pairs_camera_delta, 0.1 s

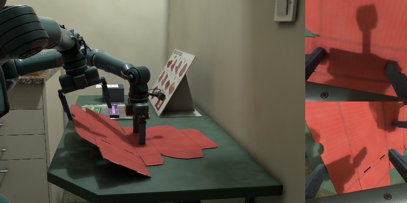R -190 25 968, 23 93 29, 93 -30 20, 110. L -47 117 1119, 0 97 23, 22 23 -95, 110. Base. Camera 1185, 1 -97 -23

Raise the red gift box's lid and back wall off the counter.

R: position x=+18 y=-28 z=-2 rotation rx=+1.7 ry=+1.8 rz=-5.2 | L: position x=-2 y=+8 z=+1 rotation rx=+0.2 ry=+0.1 rz=+0.6 grip=+1
